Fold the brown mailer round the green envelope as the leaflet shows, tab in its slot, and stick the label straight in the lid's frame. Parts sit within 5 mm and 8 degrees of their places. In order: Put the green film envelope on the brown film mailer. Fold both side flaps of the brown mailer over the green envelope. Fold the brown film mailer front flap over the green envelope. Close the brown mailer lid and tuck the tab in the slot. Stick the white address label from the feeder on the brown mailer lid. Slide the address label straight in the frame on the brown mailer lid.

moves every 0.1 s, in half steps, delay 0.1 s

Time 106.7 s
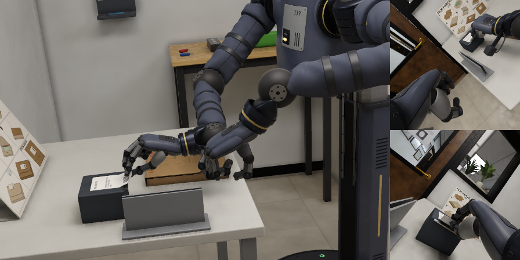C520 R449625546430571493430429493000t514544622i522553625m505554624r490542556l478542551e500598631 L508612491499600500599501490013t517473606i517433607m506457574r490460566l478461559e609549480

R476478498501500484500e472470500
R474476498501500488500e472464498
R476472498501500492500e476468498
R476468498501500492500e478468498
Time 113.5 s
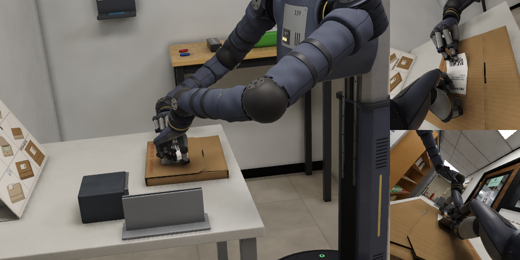C520 R472638620507564424503423436000t513542623i523553626m504554625r490542556l478542551e519599720 L475646595506600492563490423011t517473606i518436604m506457574r490460566l478461559e530579515

R498498496t500497500i500504500m500503500 Li498495506
R498496496t500496500i500505500m500504500 Li498494506
Rt501493500i500506500m501505500r500500503l500498504 Li498493507
R492498497t502492501r500499504l500499503 Li498492507
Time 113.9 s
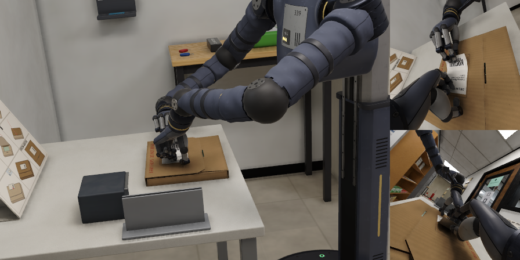C520 R472637620507564424503423436004t513538623i523557625m504558625r490542556l478542551e519599720 L475645595506600492563491423011t517473606i518436605m506457574r490460566l478461559e530579515

R484498497t503492501i501503500m501503501r500500505l501498505 Li498492507
R474500496t502494501r500500504 Li498491507
R466502497t499496501r500500503l500500502 Li498490507
R458500499t495498501m501500500r500500502l500500502 Li498490507
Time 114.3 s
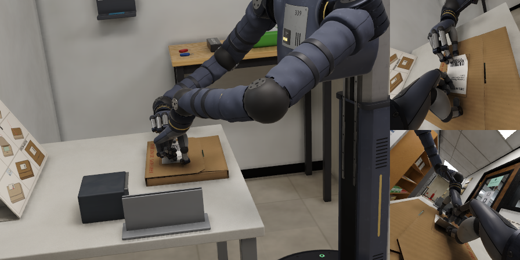C520 R469637619508564424503423436016t522530624i523561625m506561625r490542562l479539556e518599719 L475645595505600493563491423012t517473606i518435606m506457574r490460566l478461559e530579514

R456500498t492499500r500500502 Li498491507
R454500498t490501500l500500502
R456500496r500499501
R468500497t487502500r500499501l500500501 Li499497505
